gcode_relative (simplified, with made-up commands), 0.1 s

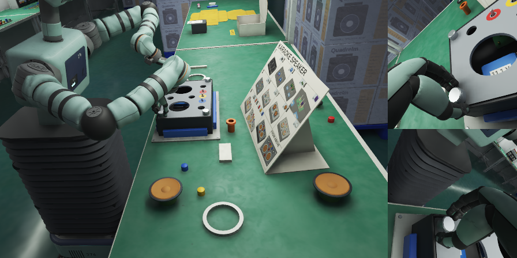R 455 -135 99, 0 1 -100, -77 64 1, 32, tips 13 17 104, 17 62 106, 3 62 105. L 459 143 98, -1 -2 -100, -92 -40 1, 33, tips 13 -17 105, 18 -62 106, 3 -62 105. Base. Camera 672 -1042 612, -10 83 -54, 99 5 -9

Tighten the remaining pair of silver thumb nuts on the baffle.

T1 G91 G1 X0.0 Y0.0 Z0.0 A0.0 B0.0 C0.0 S32.3
T2 G91 G1 X0.0 Y0.5 Z0.4 A0.1 B0.0 C0.3 S32.4
